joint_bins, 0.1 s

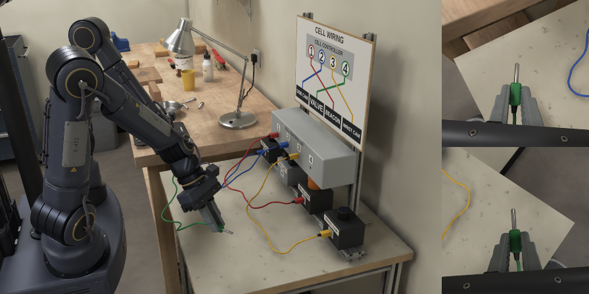R joints -46 22 -32 125 -55 40 108, 412 -213 137, 33 -34 -88, -76 -65 -3, 14. L joints -48 30 -32 130 -67 39 131, 395 215 106, 34 43 -83, 82 -57 4, 14. Torso joints 511. Base. Camera 225 -1081 801, 21 87 -45, 96 -26 -5

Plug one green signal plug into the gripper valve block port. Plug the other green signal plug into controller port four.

130 125 134 120 133 131 110 0 133 129 130 121 125 121 115 0 128 128 128 128
